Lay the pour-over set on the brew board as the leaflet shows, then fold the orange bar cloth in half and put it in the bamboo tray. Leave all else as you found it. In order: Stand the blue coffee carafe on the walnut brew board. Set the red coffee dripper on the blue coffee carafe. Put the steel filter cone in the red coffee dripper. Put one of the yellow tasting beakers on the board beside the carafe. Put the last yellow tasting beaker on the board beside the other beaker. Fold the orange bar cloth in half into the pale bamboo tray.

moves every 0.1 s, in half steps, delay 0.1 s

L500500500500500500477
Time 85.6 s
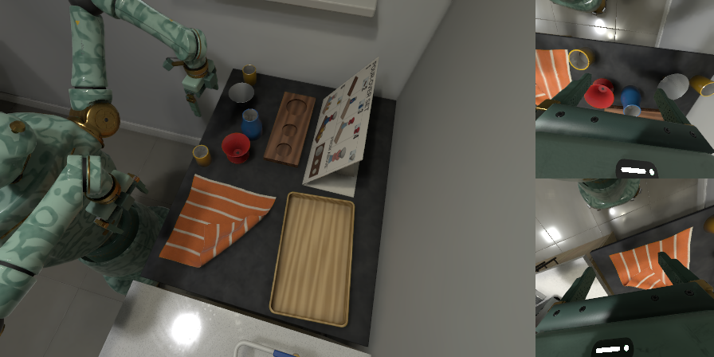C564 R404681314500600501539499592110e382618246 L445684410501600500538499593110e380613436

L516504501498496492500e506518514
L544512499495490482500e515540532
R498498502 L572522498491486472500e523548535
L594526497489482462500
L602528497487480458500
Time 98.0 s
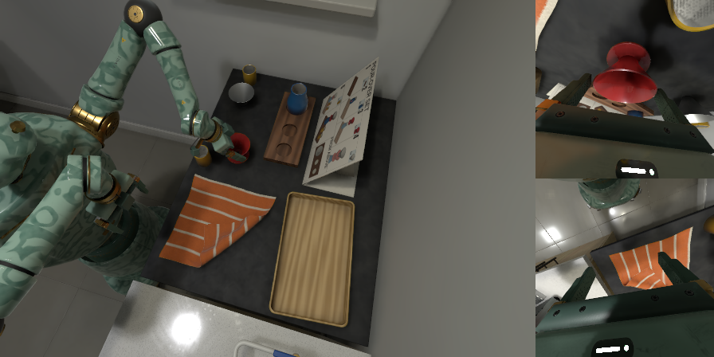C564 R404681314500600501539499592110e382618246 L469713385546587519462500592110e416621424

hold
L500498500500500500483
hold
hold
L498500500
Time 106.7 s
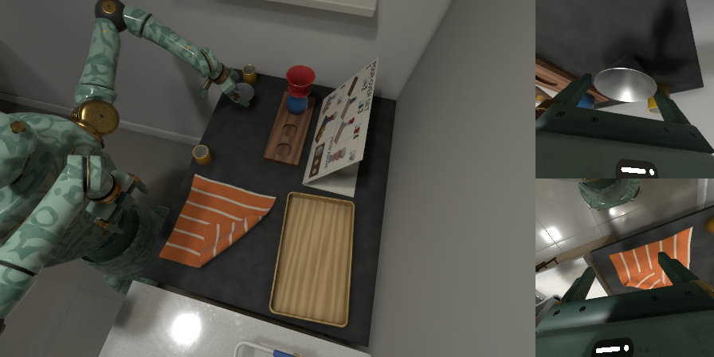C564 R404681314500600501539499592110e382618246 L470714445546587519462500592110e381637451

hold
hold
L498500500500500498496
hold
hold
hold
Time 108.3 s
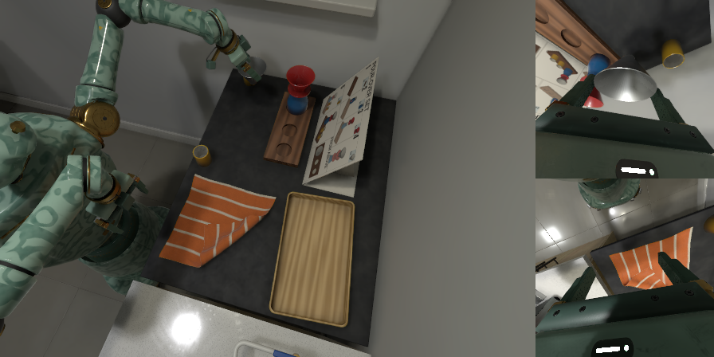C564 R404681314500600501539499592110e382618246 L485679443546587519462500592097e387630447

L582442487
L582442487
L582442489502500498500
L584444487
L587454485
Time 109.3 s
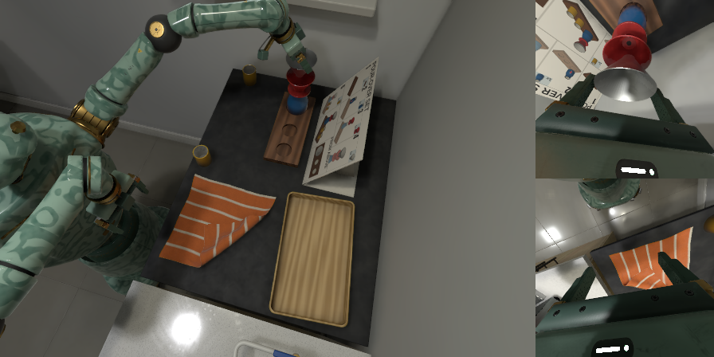C564 R404681314500600501539499592110e382618246 L524668436546587519462500592097e426629420

L498526500
L498508500
hold
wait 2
L500500500
L502504498
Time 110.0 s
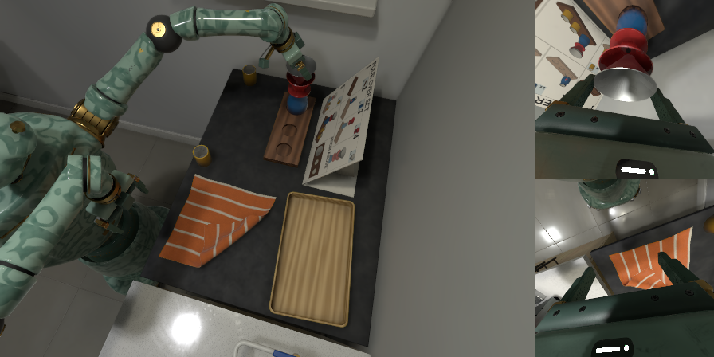C564 R404681314500600501539499592110e382618246 L524674436547586519462500592097e426631422

L502506496
L500508496
L498510498
L498510500
L498510500
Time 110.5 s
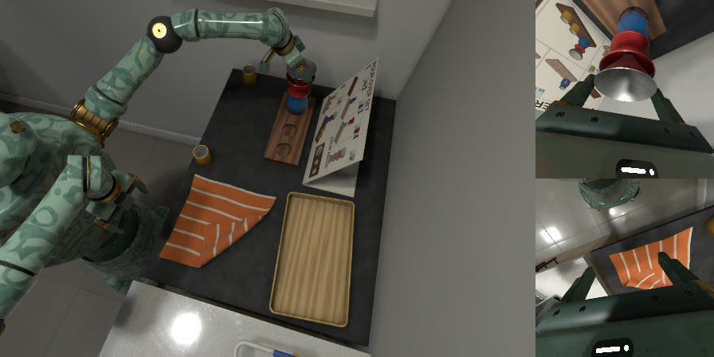C564 R404681314500600501539499592110e382618246 L524676436547586519462500592097e426632422

L498510500
L500510500
L498510500
L498510500
L498508500
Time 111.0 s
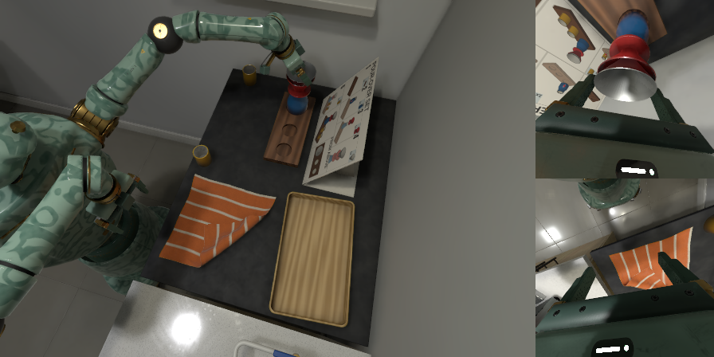C564 R404681314500600501539499592110e382618246 L524679436547586519462500592097e426633423

L498510500
L498510500
L500498500
hold
hold
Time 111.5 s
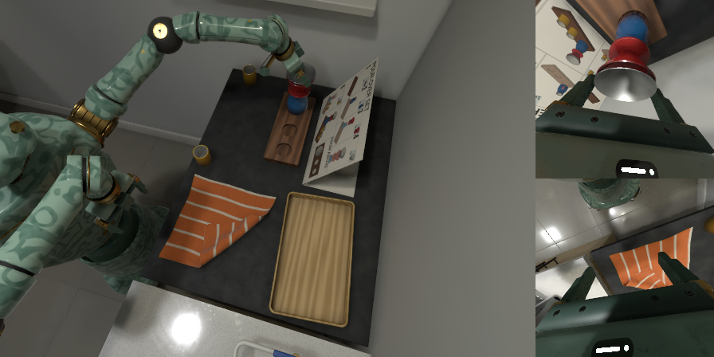C564 R404681314500600501539499592110e382618246 L524681436547586519462500592097e426633423

hold
hold
L498498500
L498498500500500500513
hold
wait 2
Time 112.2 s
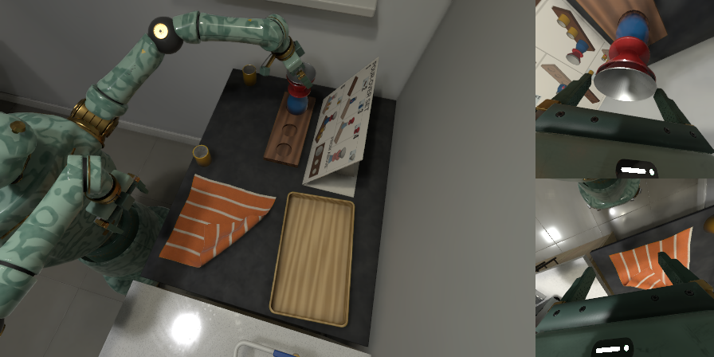C564 R404681314500600501539499592110e382618246 L524681436547586519462500592110e426633423

L500492500
L500468500500498500500
L494444504500492500500
L479434519500480500500
L461444535500472500476
L442482552500472500500
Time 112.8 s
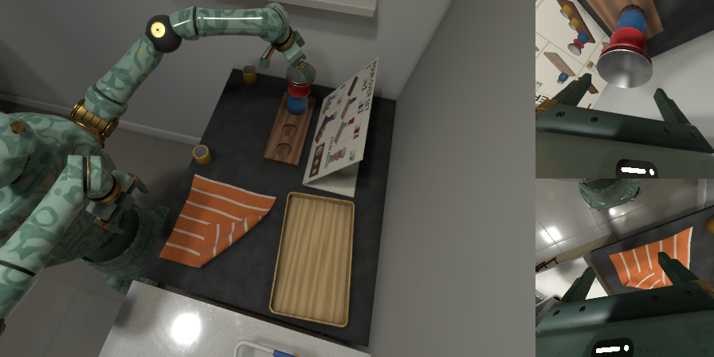C564 R404681314500600501539499592110e382618246 L523671437545586522455500589110e426630421

L430516564500472500500
L426532568500474502500
L426534566500476502500
L426536564500476500500
L426536566500474500500e445504540
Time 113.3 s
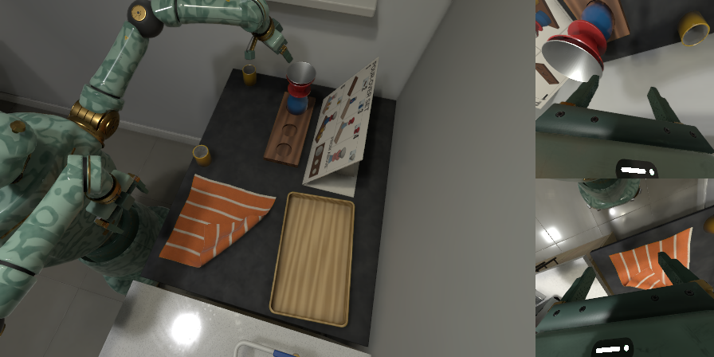C564 R404681314500600501539499592110e382618246 L504673454538586533434500575086e411628434

L426534566500474502500
L426534566500476502500
L428544562500474502500
L436556556500472502500
L451572542502472502500
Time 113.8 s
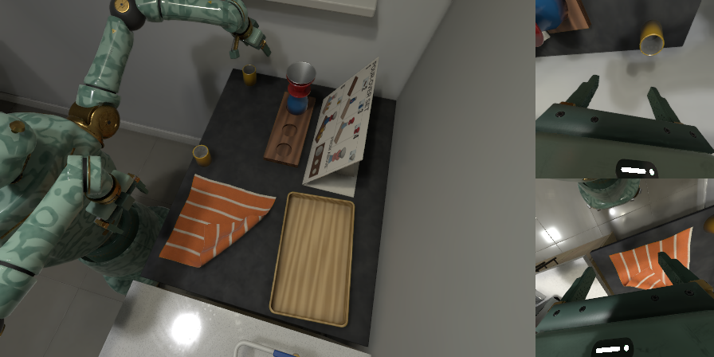C564 R404681314500600501539499592110e382618246 L485684471530587540418501558086e397629443

L467582527502474502500
L484572511500478502500
L494552504500486500500
L498526500500494500500
L498506500500498500500
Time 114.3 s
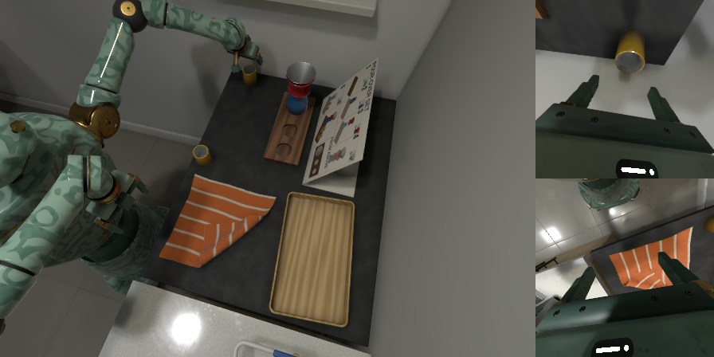C564 R404681314500600501539499592110e382618246 L477703477520587546408500539086e398633444

hold
hold
hold
L498516502
L498536504
L498546502
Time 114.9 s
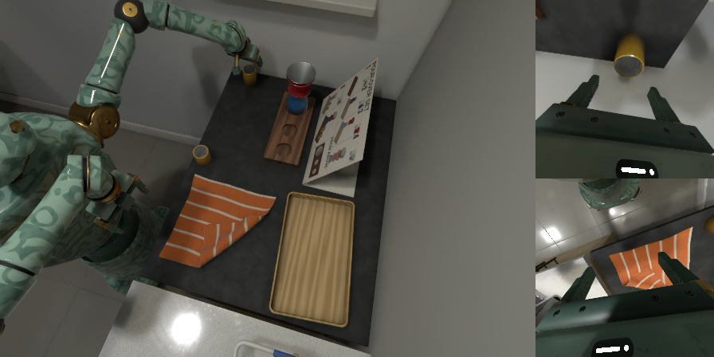C564 R404681314500600501539499592110e382618246 L477705478519587546408500538086e399634445

L498546500
L498540500
L498534500
L500522500
hold
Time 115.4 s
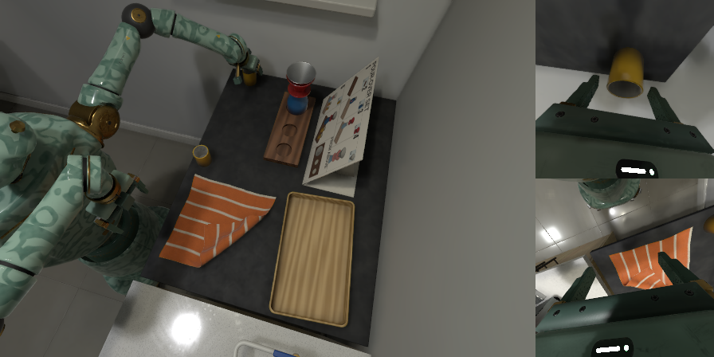C564 R404681314500600501539499592110e382618246 L477717478519587546408500538086e401639446

L498500500
L498498500500500500466
hold
hold
L498500500
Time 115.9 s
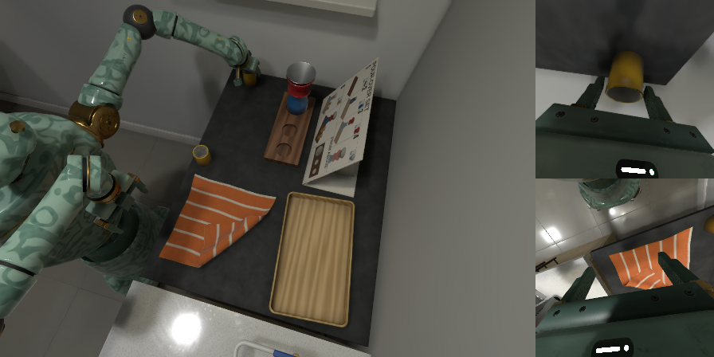C564 R404681314500600501539499592110e382618246 L477718478519587546408500538054e401640446

hold
L498500500500500500497
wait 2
L500470500500502500500
L502440494500504500500
L517432469500510500500
L534442439500516500500
